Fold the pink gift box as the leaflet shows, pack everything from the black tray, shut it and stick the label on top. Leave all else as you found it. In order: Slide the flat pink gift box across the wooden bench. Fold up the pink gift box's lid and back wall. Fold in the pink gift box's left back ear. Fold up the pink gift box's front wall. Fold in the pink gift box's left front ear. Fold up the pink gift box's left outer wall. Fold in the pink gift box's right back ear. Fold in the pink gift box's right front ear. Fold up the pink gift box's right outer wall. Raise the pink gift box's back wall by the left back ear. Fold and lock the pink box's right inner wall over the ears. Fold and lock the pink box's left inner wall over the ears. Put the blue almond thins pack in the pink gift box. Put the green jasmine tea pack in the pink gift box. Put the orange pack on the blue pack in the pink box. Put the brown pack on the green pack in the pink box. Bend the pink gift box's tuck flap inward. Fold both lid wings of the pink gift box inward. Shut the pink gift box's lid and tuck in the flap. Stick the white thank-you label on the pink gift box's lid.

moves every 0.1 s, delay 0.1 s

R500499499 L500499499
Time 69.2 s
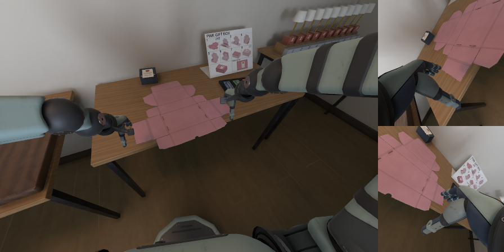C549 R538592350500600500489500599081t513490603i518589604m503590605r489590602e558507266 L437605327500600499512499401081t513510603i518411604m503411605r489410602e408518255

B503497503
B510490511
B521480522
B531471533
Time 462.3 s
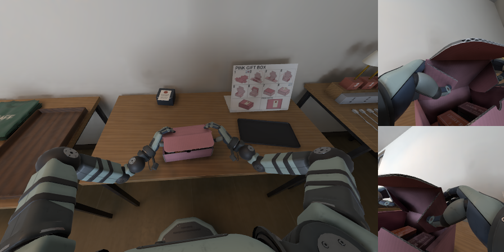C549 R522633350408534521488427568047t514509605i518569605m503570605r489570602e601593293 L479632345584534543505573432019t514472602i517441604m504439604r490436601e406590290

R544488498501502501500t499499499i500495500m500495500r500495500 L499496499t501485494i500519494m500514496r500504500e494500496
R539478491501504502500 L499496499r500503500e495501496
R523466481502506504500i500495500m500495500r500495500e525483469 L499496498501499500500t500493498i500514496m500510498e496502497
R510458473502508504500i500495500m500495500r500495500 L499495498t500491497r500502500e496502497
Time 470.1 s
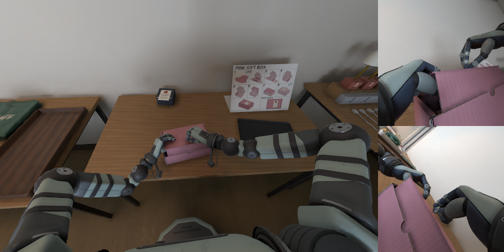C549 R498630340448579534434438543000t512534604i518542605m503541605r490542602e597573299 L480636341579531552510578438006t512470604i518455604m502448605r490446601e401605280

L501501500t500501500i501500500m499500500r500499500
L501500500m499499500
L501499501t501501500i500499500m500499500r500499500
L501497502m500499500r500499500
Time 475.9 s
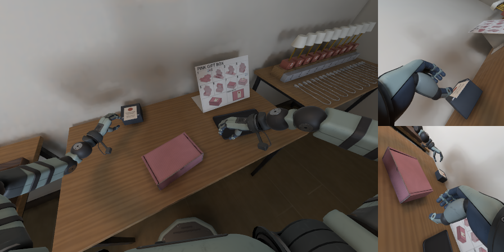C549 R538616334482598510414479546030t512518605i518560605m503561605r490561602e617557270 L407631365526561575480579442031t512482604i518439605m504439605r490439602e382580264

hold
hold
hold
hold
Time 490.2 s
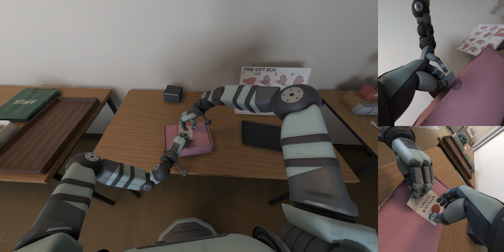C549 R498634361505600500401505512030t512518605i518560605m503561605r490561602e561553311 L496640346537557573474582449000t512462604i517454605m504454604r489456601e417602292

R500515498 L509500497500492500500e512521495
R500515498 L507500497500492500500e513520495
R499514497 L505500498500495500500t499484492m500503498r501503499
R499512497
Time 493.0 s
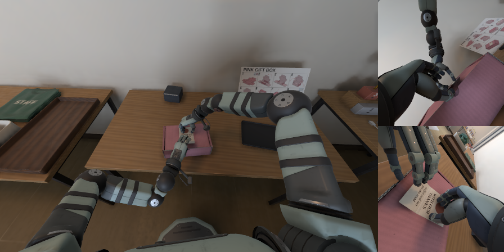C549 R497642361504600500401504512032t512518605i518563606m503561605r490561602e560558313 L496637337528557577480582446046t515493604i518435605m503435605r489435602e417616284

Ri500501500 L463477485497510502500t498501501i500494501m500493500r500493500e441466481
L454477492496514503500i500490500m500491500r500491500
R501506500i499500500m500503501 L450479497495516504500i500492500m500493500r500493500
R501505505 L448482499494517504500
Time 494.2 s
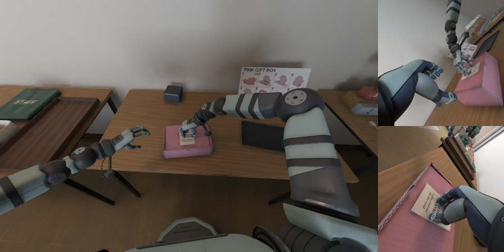C549 R499643352504600501401504513031t512518605i517561606m503562606r490561602e565556311 L450618329551574544443567452060t513497604i518424605m503425605r489424602e373575244

R507505473 L501500500
R506493480m501501501
R508480488t500499499i500501500m501502501r500501500
R518469496500502501500t500496500i500505501m501504500r500504500
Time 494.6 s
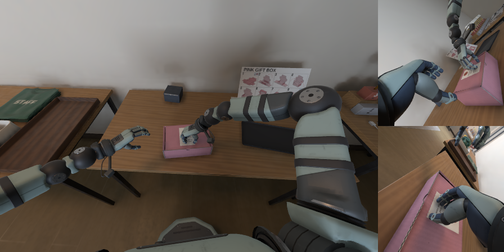C549 R501641343505600500401505512031t512518605i518561605m503563606r490561602e570553309 L450619329551574543443567452060t513497604i518424605m503425605r489424602e373575244

R533468499500504502500t500492500i500508500m500506499r500508500
R545474500500506503500t500490500i500510500m500508499r500510500
R550480501501506503500t500489500i500510500m500510499r500511500e542497476
R551483502501506503500i500507500
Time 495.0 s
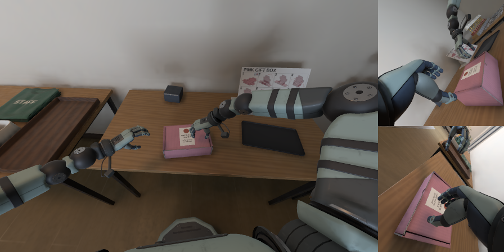C549 R515629343501600500402501519048t512509605i518570605m504570606r489571602e582546301 L450618329551574544443567452060t513497604i518424605m503425605r489424602e373575244

R551483502501507503500
R551482501501507503500
R551482501501507503500
R550483501501506503500
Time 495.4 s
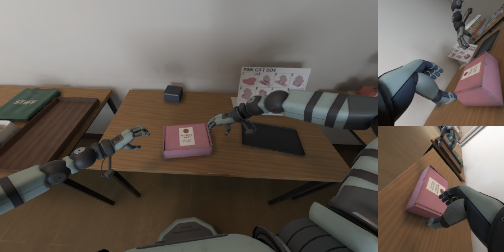C549 R535622344497600502404496528060t512503605i518575605m504576605r489576602e599546289 L450619329551574544443567452060t513497604i518424605m503425605r489424602e373575244

R547484501500506503500
R538487501500505503500
R528490501500504502500e512508486
R515494500
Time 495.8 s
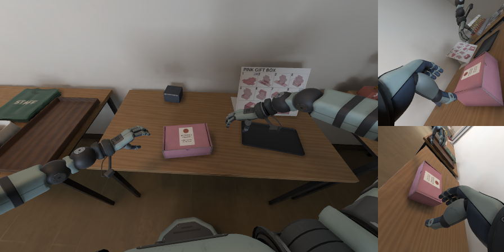C549 R552616345492600503407491536060t512503605i518575605m504576605r489576602e609548278 L450619329551574544443567452060t513497604i518424605m503425605r489424602e373575244

R505497499
hold
hold
hold
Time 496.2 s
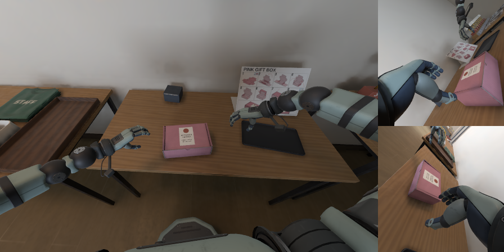C549 R555615345492600503407491536060t512503605i518575605m504576605r489576602e611549276 L450618329551574544443567452060t513497604i518424605m503425605r489424602e373575244

hold
R500500499
hold
R500500499
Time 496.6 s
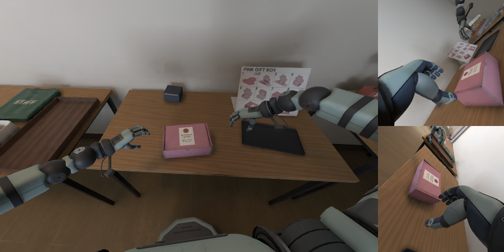C549 R555615345492600503407491536060t512503605i518575605m504576605r489576602e611549276 L450618329551574544443567452060t513497604i518424605m503425605r489424602e373575244

hold
hold
hold
hold
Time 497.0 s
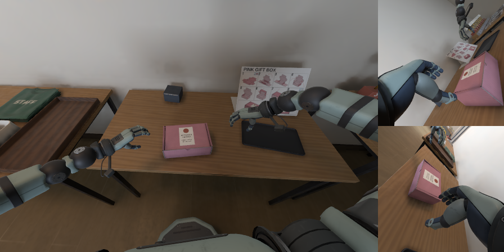C549 R555615345492600503407491536060t512503605i518575605m504576605r489576602e611549276 L450618329551574544443567452060t513497604i518424605m503425605r489424602e373575244

done
